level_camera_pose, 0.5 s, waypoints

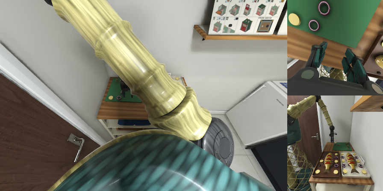R -134 657 552, 1 100 0, 100 -1 -1, 56. Base. Head -40 51. Camera 789, 0 77 64, 100 0 0
R466664388501600500600499499056 B500500500 E500500

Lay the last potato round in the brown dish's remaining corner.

R426667399499600500600501499056
